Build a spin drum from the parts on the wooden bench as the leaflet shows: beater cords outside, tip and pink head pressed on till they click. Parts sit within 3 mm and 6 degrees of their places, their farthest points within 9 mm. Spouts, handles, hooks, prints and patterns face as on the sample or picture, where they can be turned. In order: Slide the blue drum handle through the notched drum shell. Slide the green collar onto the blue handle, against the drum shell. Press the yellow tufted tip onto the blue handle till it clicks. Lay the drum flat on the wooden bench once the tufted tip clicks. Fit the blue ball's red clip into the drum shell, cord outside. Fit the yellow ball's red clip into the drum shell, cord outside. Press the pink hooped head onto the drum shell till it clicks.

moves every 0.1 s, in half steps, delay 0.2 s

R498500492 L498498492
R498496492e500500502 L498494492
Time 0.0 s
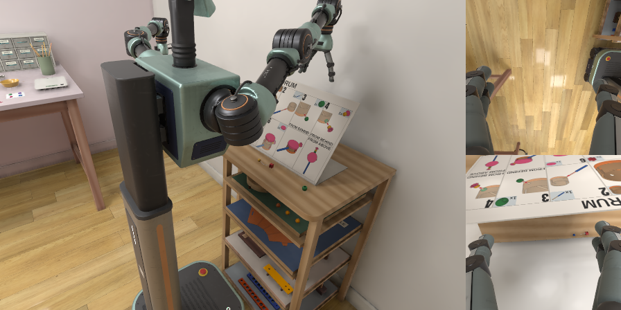C531 R585573532500600500443500582126t500425646i512574647m488574647e545537467 L408606649500600500557500418126t500575645i512426647m488426647e399557570

R497486495e500492502 L500484494e502486500
R497474495e500480502 L500472494e502474500
R496462493e500466502 L498460492e502462500
R498452492e503468503 L498450492e502452500
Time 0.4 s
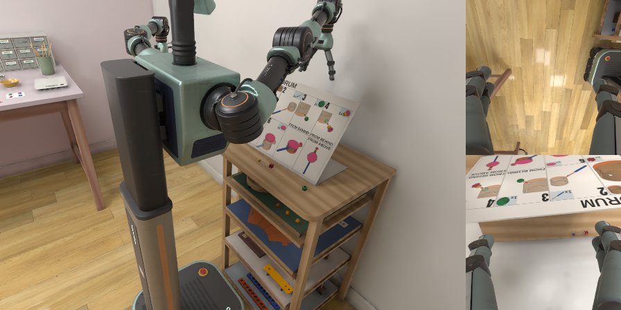C531 R585570532500600500443500582126t500425646i512574647m488574647e545534467 L408603649500600500557500418126t500575645i512426647m488426647e399554570

R498442492e507474504 L498440492e504444501
R498444492e505472505 L500442494e504444501
R499452494e500462502 L500450494e502452501
R497454495e498456500 L499452494e502454500
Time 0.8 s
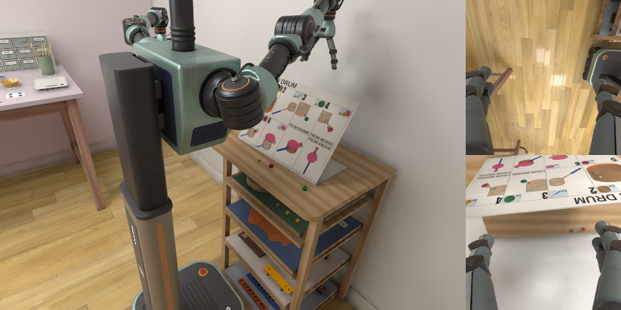C531 R585559532500600500443500582126t500425646i512574647m488574647e546527467 L408591649500600500557500418126t500575645i512426647m488426647e400542570

R497456495e498456500 L498456492e500458500
R497454495e498456500 L498452492e502454500
R499454494e500458500 L498454492e502454501
R498454492e500456500 L499452494e502452501
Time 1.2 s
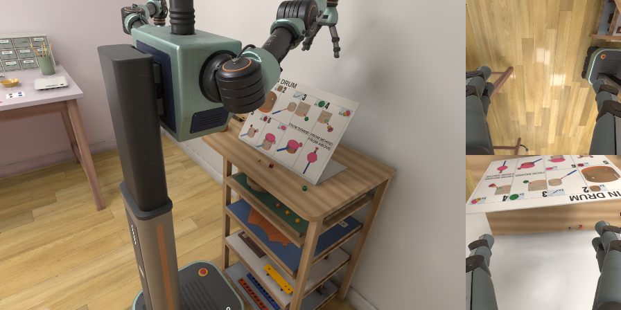C531 R585549532500600500443500582126t500425646i512574647m488574647e546517467 L408582649500600500557500418126t500575645i512426647m488426647e400533570

R498456492e500458500 L500452494e502454500
R499454494e500458500 L500452492e502456500
R497456495e498456500 L500454492e500458500
R496464493e496448499 L498464492e500464500
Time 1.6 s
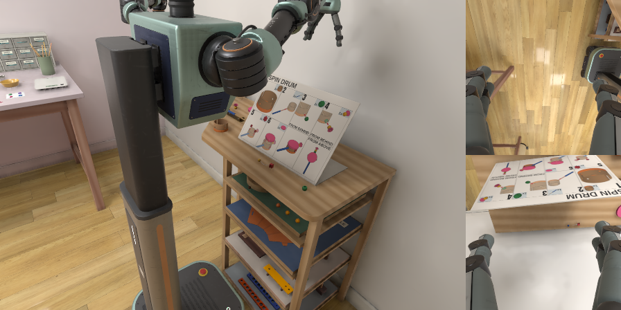C531 R586539532500600500443500582126t500425646i512574647m488574647e546507467 L408571649500600500557500418126t500575645i512426647m488426647e400522570

R496474493e493450498 L498474492e498474500
Re496474499
hold
hold
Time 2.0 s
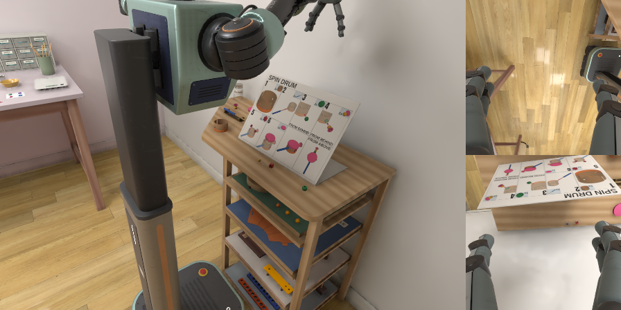C531 R585533532500600500443500582126t500425646i512574647m488574647e545497467 L408566649500600500557500418126t500575645i512426647m488426647e399517570

hold
hold
L498494492
L498496492
